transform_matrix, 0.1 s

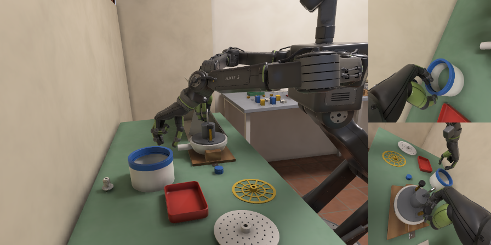R 497 19 146, 0 0 -100, 46 89 0, 17, tips 15 31 124, 24 62 125, 5 62 125, -10 42 56, -22 41 51. L 634 288 153, 16 19 -97, -91 40 -7, 35, tips 15 -22 124, 24 -72 125, 6 -71 126, -10 -40 66, -22 -39 60. Base. Camera 535 1030 457, 5 -95 -31, -100 -3 -7
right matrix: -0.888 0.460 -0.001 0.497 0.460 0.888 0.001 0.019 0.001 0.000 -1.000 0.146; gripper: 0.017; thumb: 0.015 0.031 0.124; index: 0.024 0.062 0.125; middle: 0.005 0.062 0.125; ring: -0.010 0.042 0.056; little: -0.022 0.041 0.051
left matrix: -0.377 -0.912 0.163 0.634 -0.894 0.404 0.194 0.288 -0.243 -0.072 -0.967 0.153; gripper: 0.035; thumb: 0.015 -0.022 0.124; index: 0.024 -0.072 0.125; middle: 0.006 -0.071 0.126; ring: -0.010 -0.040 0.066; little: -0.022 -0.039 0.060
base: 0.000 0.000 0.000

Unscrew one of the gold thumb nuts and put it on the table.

right matrix: -0.946 0.323 0.003 0.497 0.323 0.946 0.007 0.020 -0.001 0.007 -1.000 0.150; gripper: 0.002; thumb: 0.017 0.050 0.117; index: 0.022 0.051 0.121; middle: 0.005 0.054 0.121; little: -0.021 0.041 0.052
left matrix: -0.377 -0.912 0.163 0.634 -0.894 0.404 0.194 0.288 -0.243 -0.073 -0.967 0.153; middle: 0.006 -0.072 0.126; little: -0.021 -0.039 0.059
